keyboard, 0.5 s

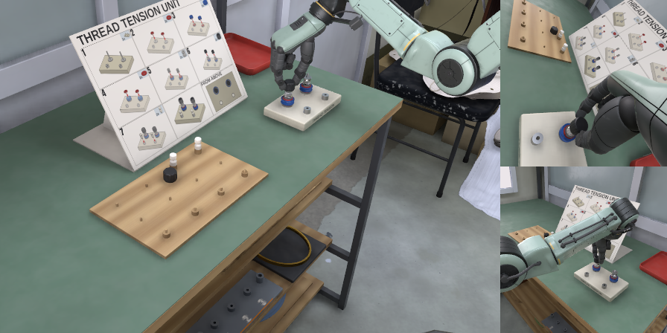R 131 629 1218, 0 100 0, -96 0 -28, 9, tips 11 37 149, 28 76 150, 8 54 84, -13 51 75. Camera 721, 3 59 81, 100 -6 0

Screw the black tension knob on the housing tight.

> z7 thumb 1 -14 2 index -4 13 3
